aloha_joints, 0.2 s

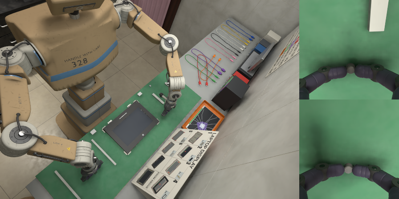R joints 90 33 -118 80 -57 -2 47, 470 -313 7, 14 0 -99, -1 100 0, 10, tips 0 -15 130, 0 12 131. L joints 86 14 -116 54 -59 6 46, 522 236 5, 14 0 -99, -1 100 0, 9, tips 0 15 128, 0 -11 128. Torso joints 555. Base. Camera 602 -348 1012, -19 48 -85, 73 65 21
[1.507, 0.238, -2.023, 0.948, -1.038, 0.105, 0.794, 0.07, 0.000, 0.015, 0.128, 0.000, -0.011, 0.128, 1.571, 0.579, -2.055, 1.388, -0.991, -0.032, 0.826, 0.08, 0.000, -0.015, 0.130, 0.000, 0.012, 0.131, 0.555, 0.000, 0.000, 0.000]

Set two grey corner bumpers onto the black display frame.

[1.521, 0.246, -2.016, 0.966, -1.050, 0.103, 0.800, 0.00, 0.000, 0.012, 0.128, 0.000, -0.006, 0.127, 1.591, 0.587, -2.048, 1.405, -1.011, -0.026, 0.832, 0.00, 0.000, -0.014, 0.129, 0.000, 0.008, 0.129, 0.555, 0.000, 0.000, 0.000]
